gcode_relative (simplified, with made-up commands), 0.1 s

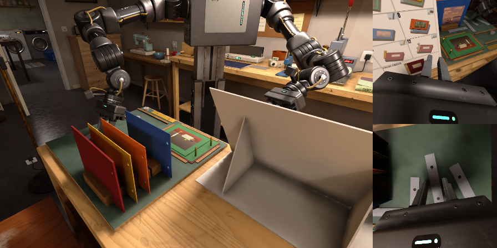R 498 -571 27, 33 -35 -87, -72 -70 1, 37. L 665 -68 135, 20 -86 -48, -98 -14 -15, 15. Base. Camera 1156 -391 413, -86 17 -48, 19 98 0

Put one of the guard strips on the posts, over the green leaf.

T1 G91 G1 X0.0 Y0.0 Z0.0 A0.0 B0.0 C0.0 S37.3
